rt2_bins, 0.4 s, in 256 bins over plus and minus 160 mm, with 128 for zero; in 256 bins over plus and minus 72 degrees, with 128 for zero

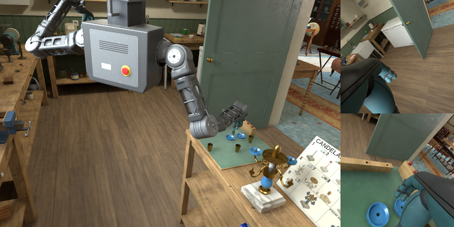R 435 -491 81, 0 0 -100, 100 2 0, 66, tips 15 6 124, 24 87 125, 6 88 126, -10 40 66. L 325 501 572, 0 0 -100, -100 0 0, 96, tips 15 12 123, 21 -106 124, 4 -106 125, -13 -107 122. Base. Camera -964 -666 861, 81 36 -46, 43 -90 6

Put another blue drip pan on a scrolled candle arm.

0 129 130 126 128 128 128 78 128 128 128 128 128 128 128 128 128 128 128 128 128 128 128 128 128 128 0 128 128 128 128 128 128 128 128 128 128 128 128 128 128 128
